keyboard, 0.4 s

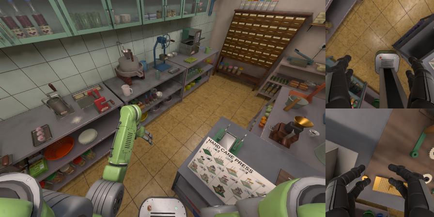R 635 728 7, 0 100 1, 93 0 -37, 52, tips 18 -40 147, 18 27 147, -18 29 147, -18 -31 147. L -145 624 324, 0 100 0, 100 0 -1, 126, tips 18 74 147, 18 -74 147, -18 -74 147, -18 74 147. Base. Camera 838, 0 72 69, 100 0 0

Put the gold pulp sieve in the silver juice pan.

R> a3 f16 s93 e11 x17 thumb 0 6 -1 index 0 -2 -1 middle 0 -2 -1 ring 0 5 -1
